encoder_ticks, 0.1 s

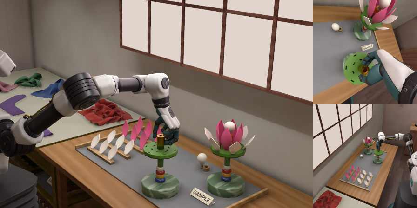R joints -1 132 90 120 -74 73, 461 -523 228, -15 39 -91, 31 -86 -41, 34, tips 13 21 124, 24 68 125, 7 71 123, -10 43 56, -22 41 51. Torso joints 190. Base. Camera -834 -1403 915, 77 54 -33, 58 -82 1
2038,3555,3071,3411,1206,2876,34,13,21,124,24,68,125,7,71,123,-10,43,56,-22,41,51,190,0,0,2048

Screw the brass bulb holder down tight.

2040,3576,3049,3438,1186,2875,70,14,4,124,24,91,125,7,88,125,-10,40,60,-21,40,55,190,0,0,2048
